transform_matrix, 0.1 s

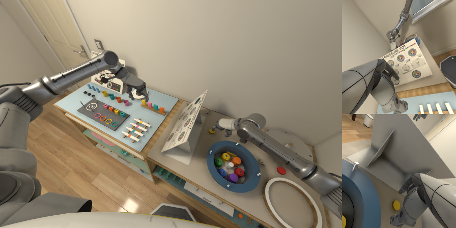R 599 -229 955, 15 -7 -99, 44 90 0, 42, tips 12 11 134, 16 91 136, 7 48 80, -11 43 71. L 620 256 1154, 0 0 -100, -1 100 0, 42, tips 12 -11 134, 16 -90 135, 6 -47 80, -11 -43 71. Base. Camera 134 11 1629, 65 9 -76, 14 -99 0
right matrix: -0.884 0.443 0.148 0.599 0.437 0.897 -0.073 -0.229 -0.165 0.000 -0.986 0.955; gripper: 0.042; thumb: 0.012 0.011 0.134; index: 0.016 0.091 0.136; middle: 0.007 0.048 0.080; ring: -0.011 0.043 0.071
left matrix: -1.000 -0.011 0.003 0.620 -0.011 1.000 0.001 0.256 -0.003 0.001 -1.000 1.154; gripper: 0.042; thumb: 0.012 -0.011 0.134; index: 0.016 -0.090 0.135; middle: 0.006 -0.047 0.080; ring: -0.011 -0.043 0.071
base: 0.000 0.000 0.000

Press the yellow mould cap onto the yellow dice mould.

right matrix: -0.839 0.504 0.206 0.635 0.490 0.864 -0.120 -0.219 -0.238 0.000 -0.971 0.923; middle: 0.007 0.048 0.079; ring: -0.011 0.044 0.072
left matrix: -1.000 -0.011 0.002 0.620 -0.011 1.000 0.000 0.256 -0.002 0.000 -1.000 1.154; thumb: 0.012 -0.012 0.134; index: 0.016 -0.091 0.135
